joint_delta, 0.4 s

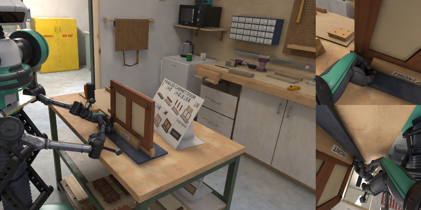R joints 40 14 -57 53 123 -74 91, 435 86 93, -13 92 38, -34 32 -89, 40, tips 15 20 124, 24 74 125, 6 74 126, -10 40 66, -21 39 60. L joints -17 16 -17 114 -37 -63 128, 429 234 26, 69 -21 -69, -22 -97 8, 8, tips 15 -30 124, 16 -63 125, 6 -44 74, -10 -40 66, -21 -39 59. Torso joints 378. Base. Camera 829 -1026 700, -10 93 -37, 99 13 6

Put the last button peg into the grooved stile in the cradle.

R500500500501500500500501t500500500i500500500m500501500r500500500l499500499 L499498497498489501505492t501485496i502514496m500500498r500500498l500500498 B500500500
